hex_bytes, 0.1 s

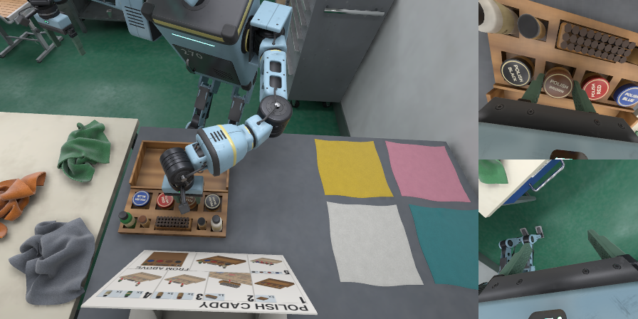R -632 566 867, 0 100 0, -92 0 39, 110. L -132 724 313, 0 100 0, -100 0 3, 53. Base. Camera 770, 4 84 54, 100 -4 0

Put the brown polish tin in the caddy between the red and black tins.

80080080080080080000080180381C800800800965800800800
